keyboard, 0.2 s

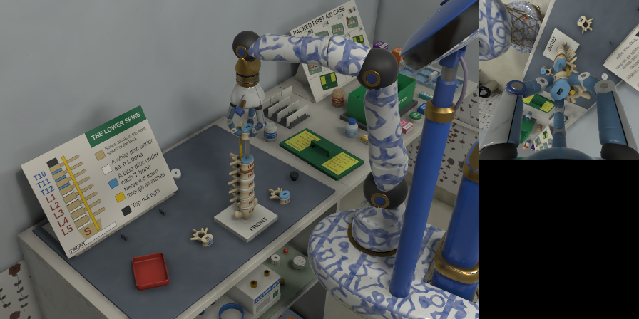R 16 950 1370, 0 100 0, -73 0 69, 32, tips 0 -19 146, 22 13 146, -23 14 147. Base. Camera 2102, 0 61 79, 100 1 0

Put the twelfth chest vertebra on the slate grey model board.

> r28 x15 thumb 0 1 0 index -1 -1 0 middle 1 0 -1
